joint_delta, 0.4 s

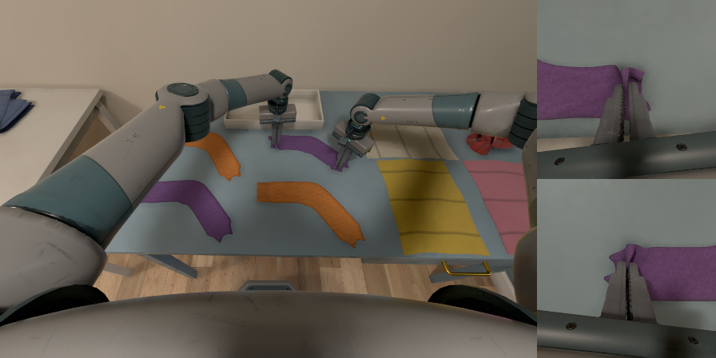R joints 80 41 -110 91 -99 64 -74, 615 -277 834, 0 0 -100, 79 61 1, 3. L joints 75 -4 -101 40 88 -72 51, 730 -32 835, 0 0 -100, -8 100 0, 7. Torso joints 800. Base. Head 0 58. Camera 124 -1 1511, 53 0 -85, 0 -100 0

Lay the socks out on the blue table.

R498493500491501500499498 L496491502487500502495501 B500500500 E501500
